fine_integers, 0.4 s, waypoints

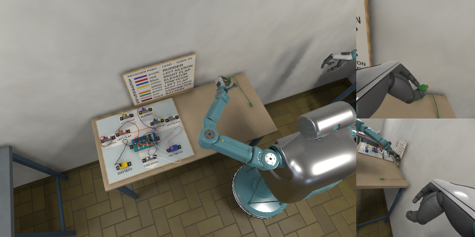R 474 -389 242, -4 31 -95, 75 64 18, 15, tips 15 26 124, 15 68 126, 7 44 74. L 649 168 155, 27 -77 -57, -94 -34 0, 5, tips 17 -33 124, 16 -60 124, 7 -45 65. Base. Camera -46 725 1356, 41 -13 -90, -33 -94 -2
47438,-38897,24214,-12059,-26941,-4036,1461,1531,2622,12416,1546,6778,12557,653,4386,7419,64877,16785,15494,19596,-13745,10162,487,1722,-3264,12398,1563,-6042,12446,673,-4460,6472,0,0,0

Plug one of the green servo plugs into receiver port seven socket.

47436,-38899,24212,-12059,-26941,-4037,1500,1532,2543,12479,1538,6797,12555,650,4382,7425,64847,16796,15469,19596,-13752,10157,0,1737,-3581,12286,1598,-5682,12352,670,-4468,6497,-219,1032,-1
